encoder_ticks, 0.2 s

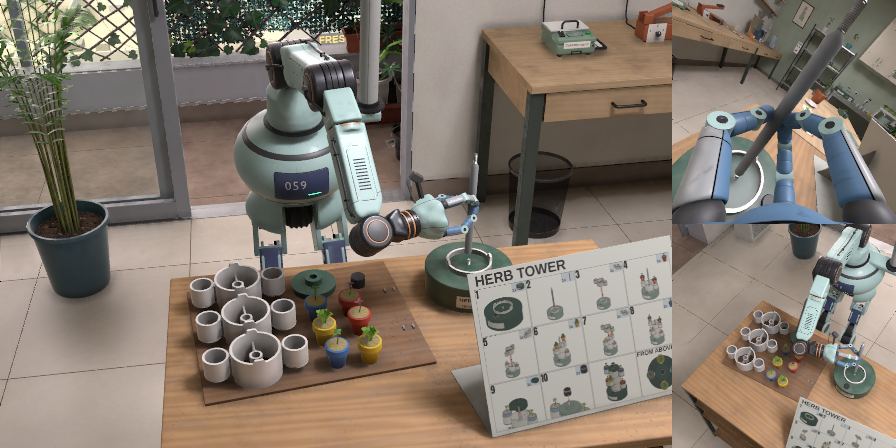R joints -7 64 64 80 98 -48, 525 315 230, -33 94 -1, 94 33 3, 8, tips 0 -20 145, 4 5 142, -7 5 142. Torso joints 284. Base. Camera 2030 -200 1142, -85 12 -52, 16 99 -2
1969,2781,2774,2961,3161,1505,8,0,-20,145,4,5,142,-7,5,142,284,0,0,2048

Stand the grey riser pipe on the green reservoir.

1968,2784,2772,2960,3159,1504,4,0,1,134,-14,-8,127,11,-6,128,284,0,0,2048
